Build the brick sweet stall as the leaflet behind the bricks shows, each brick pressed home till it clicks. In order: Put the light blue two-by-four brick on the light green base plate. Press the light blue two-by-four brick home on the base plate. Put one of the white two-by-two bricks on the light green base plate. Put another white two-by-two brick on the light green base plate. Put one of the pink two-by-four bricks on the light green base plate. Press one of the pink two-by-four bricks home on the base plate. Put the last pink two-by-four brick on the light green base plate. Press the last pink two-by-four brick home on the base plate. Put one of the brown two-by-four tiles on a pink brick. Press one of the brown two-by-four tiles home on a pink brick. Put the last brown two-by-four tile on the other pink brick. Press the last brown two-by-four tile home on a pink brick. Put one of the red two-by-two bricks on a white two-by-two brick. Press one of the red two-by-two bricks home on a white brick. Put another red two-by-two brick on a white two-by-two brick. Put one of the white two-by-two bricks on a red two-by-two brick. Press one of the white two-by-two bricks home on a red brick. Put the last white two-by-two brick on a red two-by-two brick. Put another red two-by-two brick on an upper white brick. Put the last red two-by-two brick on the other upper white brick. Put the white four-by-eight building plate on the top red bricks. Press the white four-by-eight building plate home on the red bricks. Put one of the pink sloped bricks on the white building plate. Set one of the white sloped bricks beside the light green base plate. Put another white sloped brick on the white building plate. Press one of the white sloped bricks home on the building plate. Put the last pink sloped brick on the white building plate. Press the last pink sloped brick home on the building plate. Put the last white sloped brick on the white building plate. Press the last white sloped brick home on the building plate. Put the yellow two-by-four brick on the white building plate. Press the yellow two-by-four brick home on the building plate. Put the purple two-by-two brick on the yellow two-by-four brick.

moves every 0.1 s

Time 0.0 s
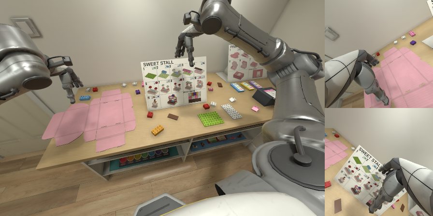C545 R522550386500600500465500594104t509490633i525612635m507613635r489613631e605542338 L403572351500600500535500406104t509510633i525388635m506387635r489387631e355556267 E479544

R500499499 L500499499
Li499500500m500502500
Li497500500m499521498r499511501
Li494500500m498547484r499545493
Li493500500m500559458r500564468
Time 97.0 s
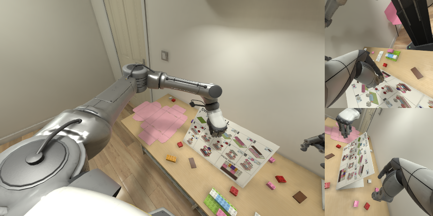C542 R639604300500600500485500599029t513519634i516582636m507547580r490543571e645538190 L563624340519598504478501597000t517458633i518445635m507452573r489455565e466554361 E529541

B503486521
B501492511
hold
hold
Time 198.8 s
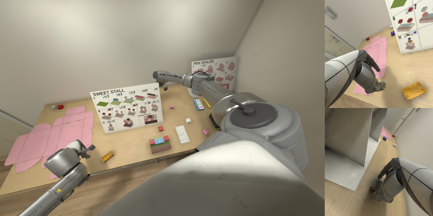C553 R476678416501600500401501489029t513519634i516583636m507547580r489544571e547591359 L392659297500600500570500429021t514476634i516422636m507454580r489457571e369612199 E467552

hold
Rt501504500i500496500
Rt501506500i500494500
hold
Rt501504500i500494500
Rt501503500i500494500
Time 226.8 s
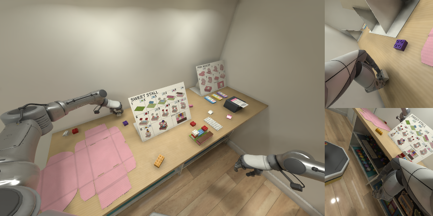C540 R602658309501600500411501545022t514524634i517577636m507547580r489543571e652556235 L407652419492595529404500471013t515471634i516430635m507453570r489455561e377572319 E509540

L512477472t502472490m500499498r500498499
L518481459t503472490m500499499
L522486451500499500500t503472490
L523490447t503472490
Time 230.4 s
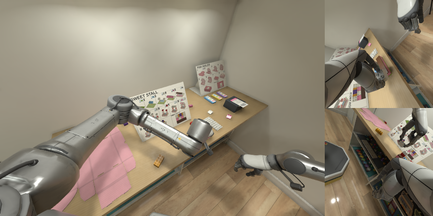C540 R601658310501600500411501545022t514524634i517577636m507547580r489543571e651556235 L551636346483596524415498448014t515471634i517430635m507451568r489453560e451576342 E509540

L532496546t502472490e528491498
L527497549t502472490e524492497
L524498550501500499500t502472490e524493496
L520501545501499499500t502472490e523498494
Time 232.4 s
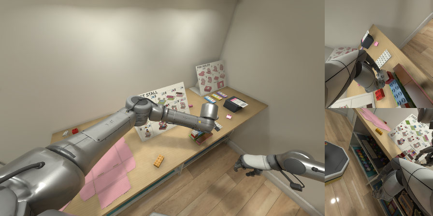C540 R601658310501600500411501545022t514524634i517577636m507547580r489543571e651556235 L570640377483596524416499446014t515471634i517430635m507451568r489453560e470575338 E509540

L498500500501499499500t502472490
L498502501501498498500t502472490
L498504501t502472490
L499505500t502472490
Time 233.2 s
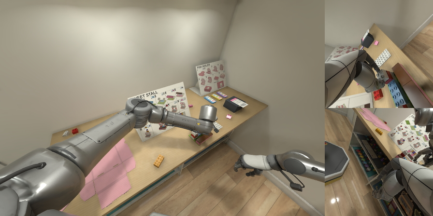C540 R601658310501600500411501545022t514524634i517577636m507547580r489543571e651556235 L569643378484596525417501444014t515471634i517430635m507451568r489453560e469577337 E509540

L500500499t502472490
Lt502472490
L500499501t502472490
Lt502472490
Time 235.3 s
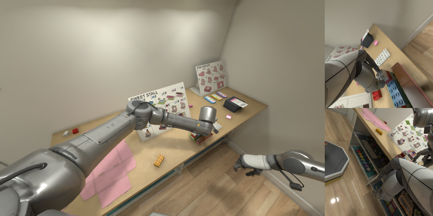C540 R601658310501600500411501545022t514524634i517577636m507547580r489543571e651557236 L570644378485596525417501444014t515471633i516430635m507451568r489453560e470579337 E509540

L499507498t503472491
L499502499t503472491
L498498500t503472491
L498498500t503472491
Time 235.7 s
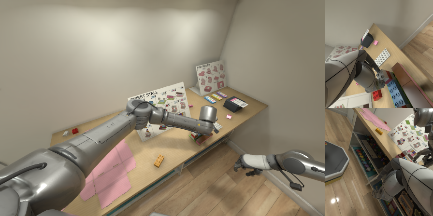C540 R601659310501600500411501545022t514524634i517577636m507547580r489543571e651557235 L569644378484596525417501444014t515471634i517430635m507451568r489453560e470578337 E509540

L498498500t503471490
Lt503471490
Lt503471490
Lt503475493i504524492
Lt501489498i502510498
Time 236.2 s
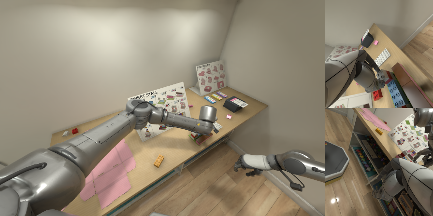C540 R601658310501600500411501545022t514524634i517577636m507547580r489543571e651556235 L569644378484596525417501444014t515471634i517430635m507451568r489453560e469578337 E509540

Lt500501500i499500500
Li499500500
Li500500499
Lt500500499i500499500
Lt500501500i500498500
Lt500503500i500497500
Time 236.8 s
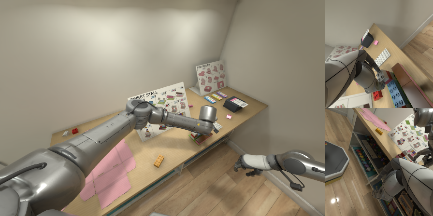C540 R601658310501600500411501545022t514524634i517577636m507547580r489543571e651556235 L569644378484596525417501444018t515474634i516427635m507451568r489453560e469578337 E509540

hold
L499492499m500501503r500501503e503492502
L499482499i500498500m500501507r500501505
L498470499t500504500i500494500m500502508r500501506
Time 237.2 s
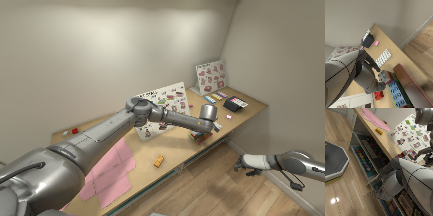C540 R601658310501600500411501545022t514524634i517577636m507547580r489543571e651556235 L569640378484596525417501444022t514476634i517425635m507452571r489454563e469575338 E509540

L498461497t499505500i500493500m499501508r500501506
L496454490499503500500m499500506r500501505
L491452482498506499500r500502504
L477462477497508499500r500502503e469476512
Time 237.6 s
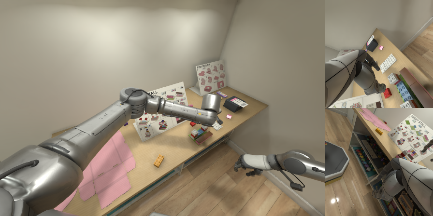C540 R601658310501600500411501545022t514524634i517577636m507547580r489543571e651556235 L568626375485596525416501446029t513481634i516418635m506453579r489455569e464566341 E509540

L461478476496507499500e454486511
L448491480496505499500e447493509
L443497486
L441500490498501500500
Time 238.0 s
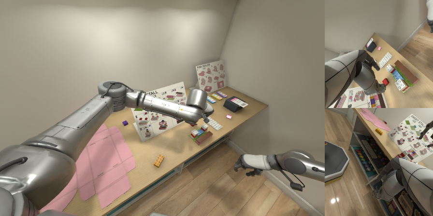C540 R601658310501600500411501545022t514524634i517577636m507547580r489543571e651556235 L550617366490597522411501454030t513481634i517417635m506453580r489457571e443562345 E509540

L441501492498500500500
L441501492498499500500
L441502493498499500500e444498491
L440502494498499500500e446495488
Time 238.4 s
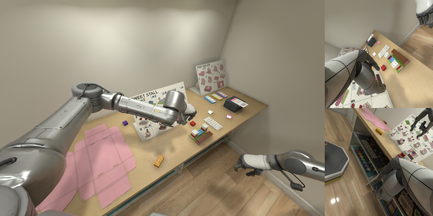C540 R601658310501600500411501545022t514524634i517577636m507547580r489543571e651556235 L526617363491597521411501454030t513481634i517417635m506453580r489457571e419562343 E509540

L441502495498498500500e447493485
L440502495e446493481
L440502495498498501500
L440503495498498500500
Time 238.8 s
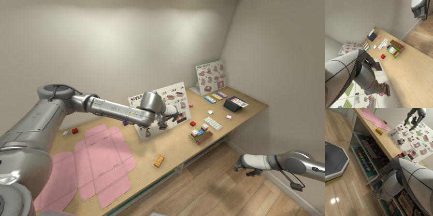C540 R602658310501600500411501545022t514524634i517577636m507547580r489543571e652556235 L503618362490598519412501452030t513481634i517417635m506453580r489457571e397559335 E509540

L441503495
L441503496499498500500
L441502496
L441502496499498500500
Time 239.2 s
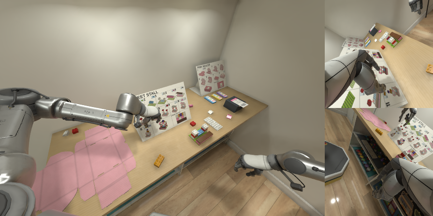C540 R602658310501600500411501545022t514524634i517577636m507547580r489543571e652556235 L479619360491598518414501450030t513481634i517417635m506453580r489457571e376556321 E509540

L441502497498498500500e460478460
L442503497498498500500e466475460
L442503497499498500500
L442503498499498500500
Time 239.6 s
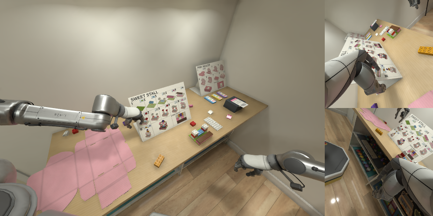C540 R602658310501600500411501545022t514524634i517577636m507547580r489543571e652556235 L455621359491598516415501447030t513481634i517417635m506453580r489457571e360547304 E509540

L442503499499498500500
L442503499499498500500
L442503499499498500500
L442503501
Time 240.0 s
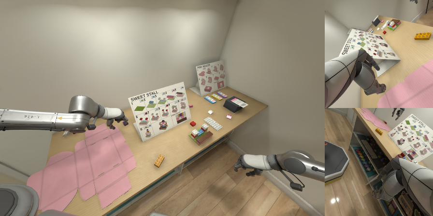C540 R602658310501600500411501545022t514524634i517577636m507547580r489543571e652556235 L432622359491599514416500445030t513481634i517417635m506453580r489457571e352537287 E509540

L442504502499499500500
L443504502499498500500
L443504503499498500500
L443505504499499500500
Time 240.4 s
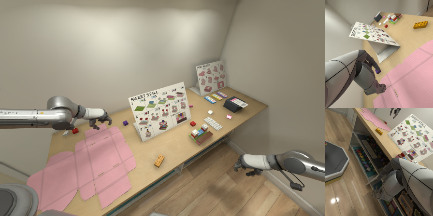C540 R602658310501600500411501545022t514524634i517577636m507547580r489543571e652557235 L408624360492599513418500443030t513481634i517417635m506453580r489457571e350530276 E509540

L443506505498499500500
L444506507
L443507509
L444508512498500500500
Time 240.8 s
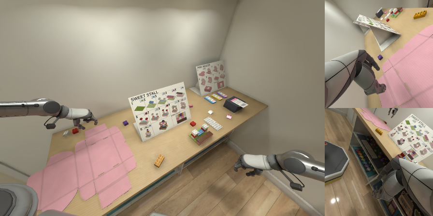C540 R602658310501600500411501545022t514524634i517577636m507547580r489543571e652557235 L384627364492599512418500443030t513481634i517417635m506453580r489457571e350529274 E509540

L446508514
L448510516498500499500
L448512518e505517525
L450514518499500500500
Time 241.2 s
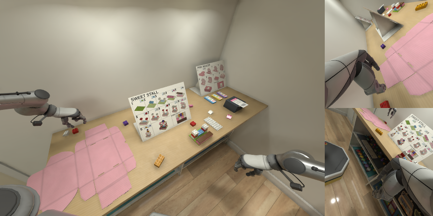C540 R602658310501600500411501545022t514524634i517577636m507547580r489543571e652556235 L362631370494599509418500442030t513481634i517417635m506453580r489457571e351534281 E509540

L452515518
L458518514499500500500
L465518512e507535522
L477518508499500501500e505533517
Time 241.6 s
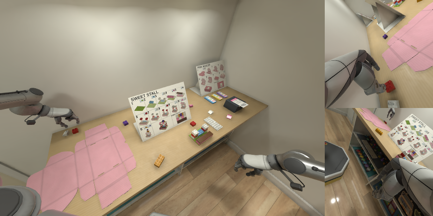C540 R602658310501600500411501545022t514524634i517577636m507547580r489543571e652556235 L345638377495600508418500443030t513481634i517417635m506453580r489457571e354546292 E509540

L486518503e504527509
L494511501
hold
hold
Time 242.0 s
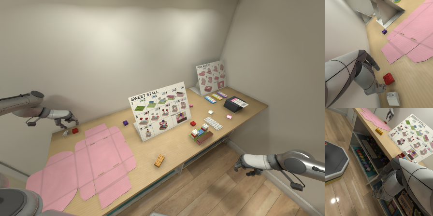C540 R602658310501600500411501545022t514524634i517577636m507547580r489543571e652556235 L341644378494600507418499443030t513481634i517417635m506453580r489457571e355553294 E509540

hold
hold
hold
L501499499
L502499499
